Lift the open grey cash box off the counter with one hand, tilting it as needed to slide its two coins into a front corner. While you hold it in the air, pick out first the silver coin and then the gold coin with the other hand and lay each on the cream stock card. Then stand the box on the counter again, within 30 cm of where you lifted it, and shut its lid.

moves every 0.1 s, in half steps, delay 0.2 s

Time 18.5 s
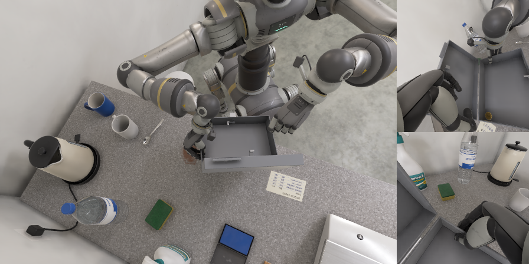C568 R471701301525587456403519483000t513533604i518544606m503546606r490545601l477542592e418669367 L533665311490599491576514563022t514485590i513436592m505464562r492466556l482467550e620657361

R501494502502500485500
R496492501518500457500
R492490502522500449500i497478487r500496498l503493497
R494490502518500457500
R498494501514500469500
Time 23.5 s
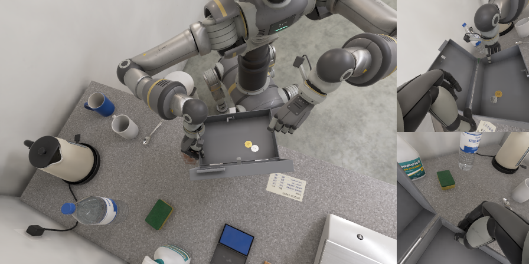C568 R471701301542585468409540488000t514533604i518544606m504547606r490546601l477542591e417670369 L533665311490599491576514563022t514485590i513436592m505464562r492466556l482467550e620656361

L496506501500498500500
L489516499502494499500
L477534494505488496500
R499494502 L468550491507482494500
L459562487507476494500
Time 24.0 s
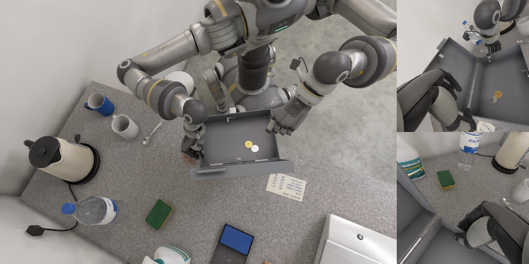C568 R471701301541585468409540488000t514533604i518544606m504547606r490546601l477542591e417670369 L532667311490599492575513565022t514485590i513436592m505464562r492466556l482467550e619657361

Rt506536478m501481488 L456568486506474492500
L459564487506476492500
L465556490507478494500e457504488
L475540495505484496500e470496492
L485522498501492498500e482490497
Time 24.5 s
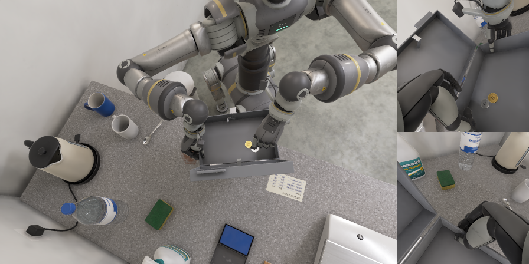C568 R471701301541585468409540488000t513533604i518544606m503547606r490546601l476542591e417670369 L520685307498600498559503581022t514485590i513436592m505464562r492466556l482467550e608659356

L494510500
hold
hold
hold
L500506500499500496500e496490501
L499514498495500491500e492482500
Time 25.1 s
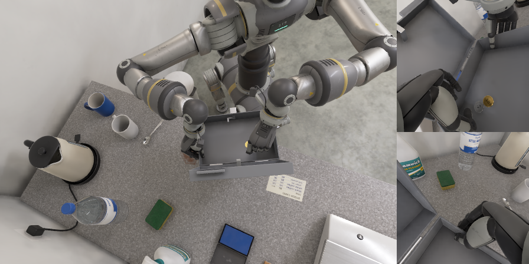C568 R471701301541585468409540488000t513533604i518544606m503547606r490546601l476542591e417670369 L518690306500600499554501584022t514485590i513436592m505464562r492466556l482467550e603658355

L499528496494500487500e490480501
L499542496494500487500e489492499
L499548498e493510498
L501548502e501524496
L501536502e503528497
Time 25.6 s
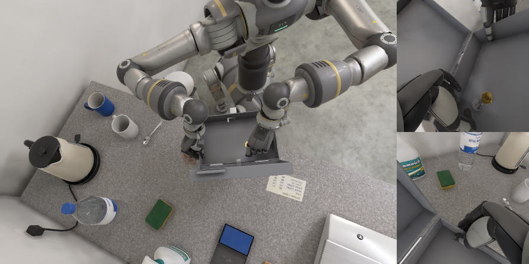C568 R471701301541585468409540488000t513533604i518544606m503547606r490546601l476542591e417670369 L518695305507600496554499584022t514485590i513436592m505464562r492466556l482467550e601655355

L501524502e501526498
L499512502e500516500
L501506502
L501504502
Ri497475486m502480487l501495498
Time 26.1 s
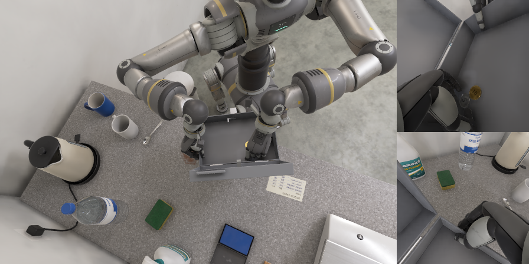C568 R471701301541585468409540488000t513533604i518544606m503547606r490546601l476542591e417670369 L518705305509599495554499584022t514485590i513436592m505464562r492466556l482467550e601661354

L501500502
R499492504500500487500 Lt500499500i500502500
Lt500496500i500505500
R499492502
Lt501496500i501505500
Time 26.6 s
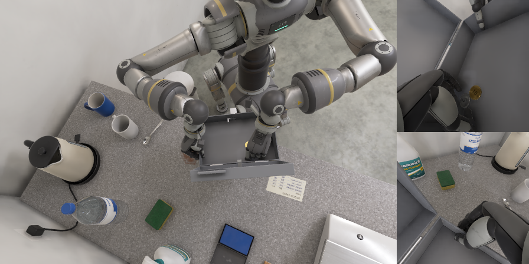C568 R471701301541585468409539488000t513533604i518544606m503547606r490546601l476542591e417670369 L518705305509599495554499584022t514485590i513437591m505464562r492466556l482467550e601662354

Li501505500
Lt500498500i500505500
Lt500498500i500505500
Lt500497500i500504500
Lt500496500i500504500
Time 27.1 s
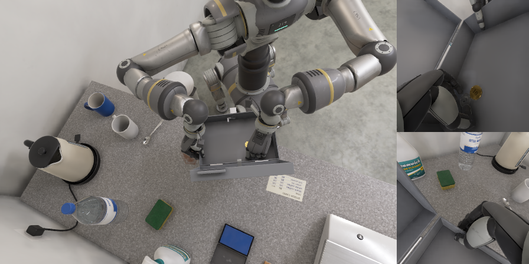C568 R471701301541585468409539488000t513533604i518544606m503547606r490546601l476542591e417670369 L518705305509599495554499584013t514480590i515444591m505464562r492466556l482467550e601662354

Lt500499499i500501499
Lt500497498i501504498m500500498r500500498l501500498
Lm500500497
Lt500496499i501505499r500500497
Lt500497499m500500497l500500498
Lt500499499i500504499r500500498
Lm500500498r500499498l500500498
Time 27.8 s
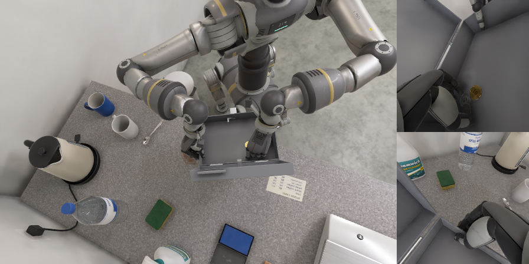C568 R471701301541585468409539488000t513533604i518544606m503547606r490546601l476542591e417670369 L518705305509599495554499584010t514478591i515446592m505464560r492467553l482467548e601662354

Ll500499499
Lt500498499
L501496502
L501492502
L501484502
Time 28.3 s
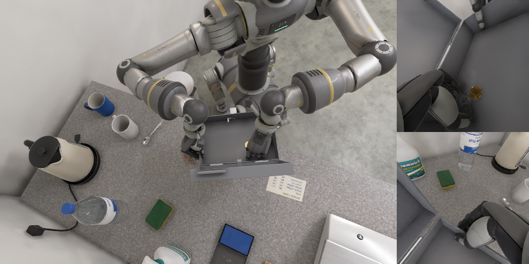C568 R471701301541585468409539488000t513533604i518544606m503547606r490546601l476542591e417670369 L518705305509599495554499584010t514478591i515446592m505464557r492466551l482466546e601662354

R499492502500500487500 L501476502
L500458500
L500442500
L503434503e500444508
L514436506e512438513
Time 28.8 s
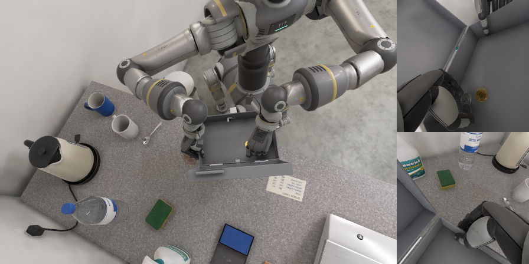C568 R471701301542585468409540488000t513533604i518544606m503547606r490546601l476542591e416670369 L518698305509599495554499584010t515478591i515446592m505464557r492466551l482466546e601659355

Rt506536478i497475485m502479486r500498500l502495498 L539450511500498506500e541464517
L562470519502498512500e571494522
L585488525502496514500e595512530
L596502527503496516500
L594512522503496516500e599546539
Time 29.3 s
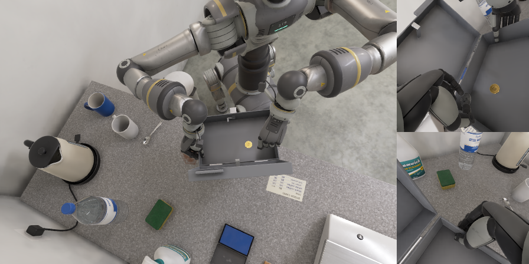C568 R471701301542585468409541488000t513533604i518544606m503547606r490546602l476542591e416670370 L528685308503600496553502585010t515478591i515446592m505464557r492466551l482466546e609649358

Rr500497499 L583520511505496515500
L565532493504496513500
L546542478502498514500
L528558460502498512500
L513568446502496512500
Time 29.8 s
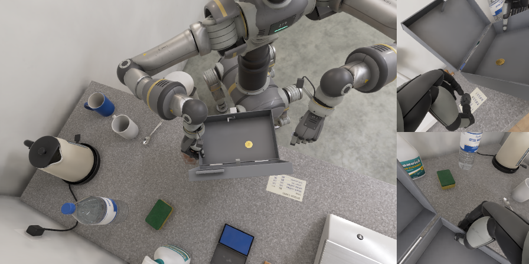C568 R471701301542585468409540488000t513533604i518544606m503547606r489546602l476542591e416670369 L549691310489599498549507587010t515478591i515446592m505464557r492466551l482466546e633660368

L502576437503496511500
L497578434501498510500e472550483
L494580433501498510500e465548481
L496578432501496510500e459550481
L495576435501496510500t499498499i501504498e453550483
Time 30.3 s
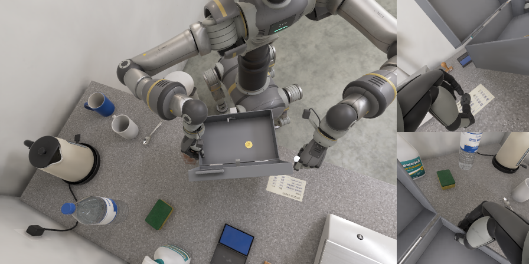C568 R471701301542585468409540488000t513533604i518544606m503547606r489546602l476542591e417670369 L551709295479598500546510588010t515478591i515446592m505464557r492466551l482466546e631675367

L496570439501498510500i501505498r500499499l500500499e451546483
L497552455500498508500t499497498m500499499
L498532471t500497498i501506497m500499498r500499498
L498512488i501505497l500499499
Lt500499499i501504498
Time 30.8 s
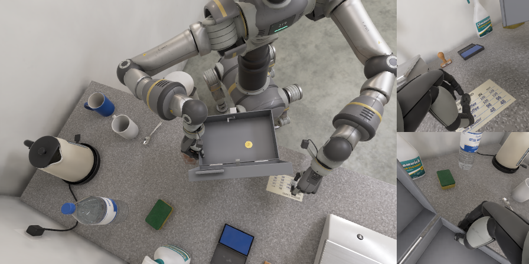C568 R471701301542585468409540488000t513533604i518544606m503547606r489546602l476542591e417670369 L549729278470595501543512589010t514478591i515446592m505463557r492465550l482466545e619687362

Lm500500501r500501501l501500500
hold
L502500501l500501501
L501504502498500501500
L501512504
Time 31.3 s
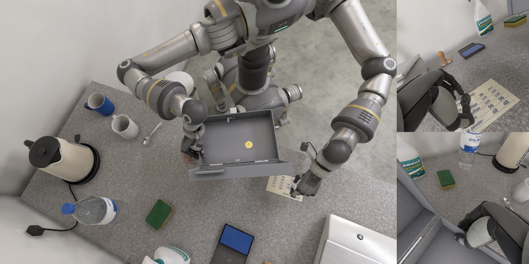C568 R471701301542585468409540488000t513533604i518544606m503547606r489546602l476541591e416670369 L549730277470595501543513589011t514478591i515446592m505463556r492465550l482466545e617688362

L501522504
L503526503
L501524504
L501518504
Ri497475486r501496499l500495498 L501512502
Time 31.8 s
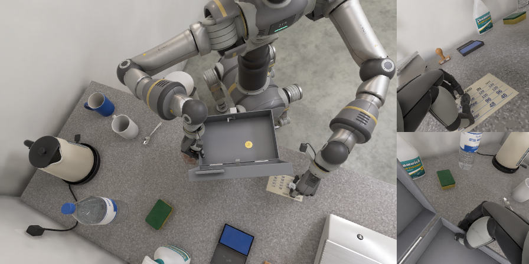C568 R471701301542585468409540488000t513533604i518544606m503547606r489546602l476541591e417670369 L550735277470595500543513589011t514478591i515446592m505463556r492466550l482467546e617691362

L500508500i500503499
Lt500499500i500501500
L499500502t500501500i500499500
hold
Lt500502500i500498500
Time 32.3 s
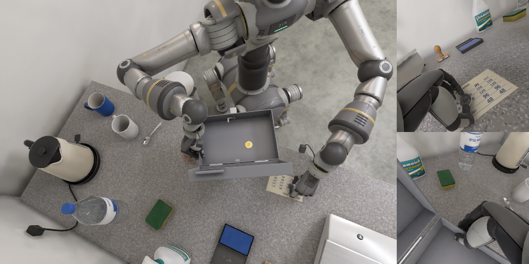C568 R471701301542585468409540488000t513533604i518544606m503547606r490546602l476542591e416670369 L550738277469595500543513589011t514478591i515446592m505463556r492466550l482467546e617693363

Lt500503500i500496500m500500502r500500501l500500501
Lt499505501i499494500r500500502
Lt499508500i499492500m500501503r500501502l500500501
Lt499508500m500501503r500501503l500500501
Rr500495498 Lt499506499m500500503l500500501
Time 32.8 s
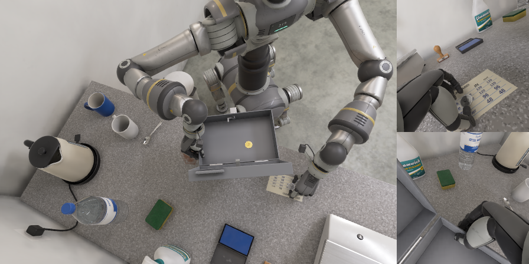C568 R471701301542585468409540488000t513533604i518544606m503547606r490546602l476542591e416670369 L549738277470595500543514589017t514482591i514441592m505463558r492466552l481467546e617693363

Lr500500503l501501503
hold
Lt501502500m500500501
Lt501501500
hold
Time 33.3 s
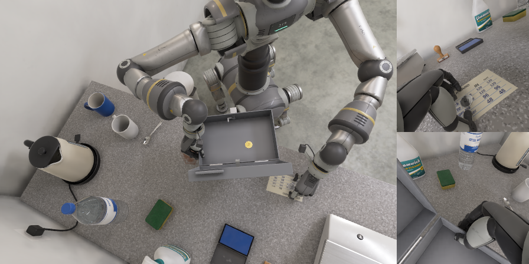C568 R471701301542585468409540488000t513533604i518544606m503546606r489546602l476541591e416670369 L550738277470595500543513589026t513488590i514436592m505463562r492466555l482468550e617693363

Lt501500500
L501494502t502499500
L501484502
L500466500t500498500
L501454502t499498500
L500440513t498498500e516462499
L495428525499502498500e523454499
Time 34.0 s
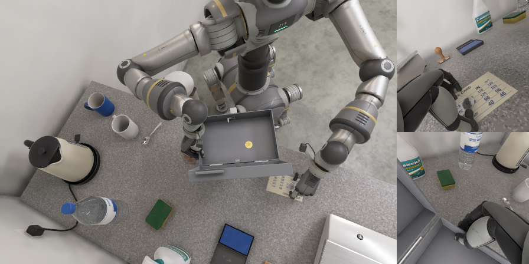C568 R471701301542585468409540488000t513533604i518544606m503546606r489546602l476541591e417670369 L549735277470595500543513589025t515487590i514436592m505463562r492466556l482468550e618691362

L491418540500506494500e528452502
L489416553500508492500e531450505
L486412558500508492500e530446508
L487412560500508492500e523446508
L487414560500508492500e519446509
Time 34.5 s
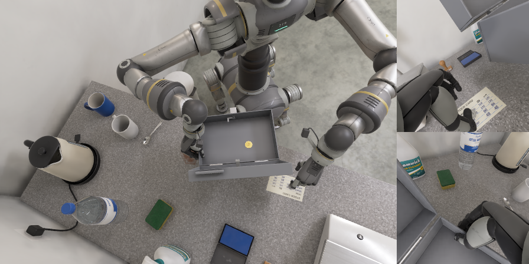C568 R471701301542585468409540488000t513533604i518544606m503546606r489546602l476541591e416670369 L548715285473596501546512588023t513485590i514436592m505463562r492466556l482468550e624680363

Rr501494497l499496499 L484416559500508492500e512446507
L481424554500508492500e503448503
L475432549500508492500
L465448542500508492500
L455464532499508490500
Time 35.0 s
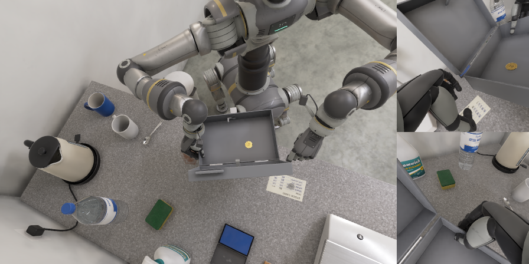C568 R471701301542585468409540488000t513533604i518544606m503546606r489546602l476542592e416670369 L544692301481598501553509584023t513485590i514436592m505463562r492466556l482468550e629665365

L444480523499510490500
L436494517499510490500
L428510509498510488500
L421520503498510488500e427486474
L427520501497510490500
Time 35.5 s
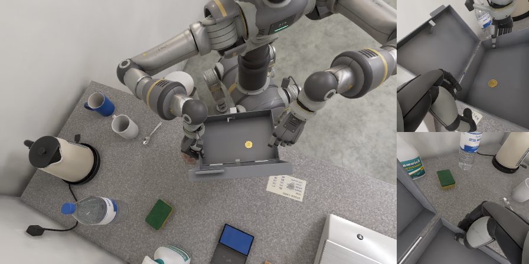C568 R471701301542585468409540488000t513533604i518544606m503546606r489546602l476542592e416670369 L531684309490600502561505579023t513485590i514436592m505463562r492466556l482468550e620657361

L438518502498508492500e442484486
L459512502498506494500e458478492
L475506501499504496500e474482497
L490504501e487492500
hold
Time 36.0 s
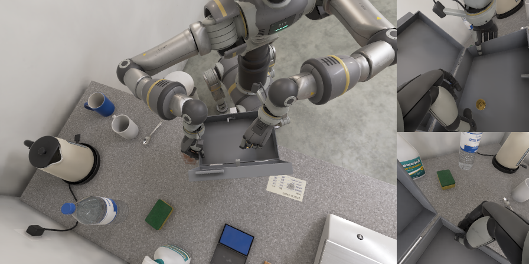C568 R471701301542585468409540488000t513533604i518544606m503546606r489546602l476542592e417670369 L514689309499600501567500574023t513485590i514436592m505463562r492466556l482468550e603652356

hold
hold
hold
hold
L501506502502500499500
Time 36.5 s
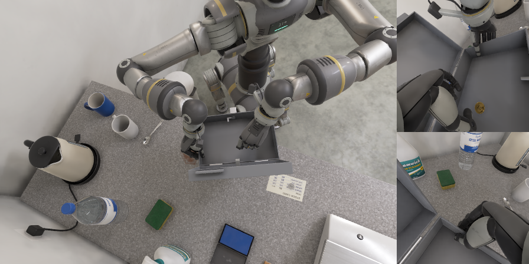C568 R471701301542585468409540488000t513533604i518544606m503546606r489546602l476542592e416670370 L512690309500600501568499574023t513485590i514436592m505463562r492466556l482468550e601651356

L500514500504500499500
L500530500506500498500
L502540501
L501544504502500499500
L501542504
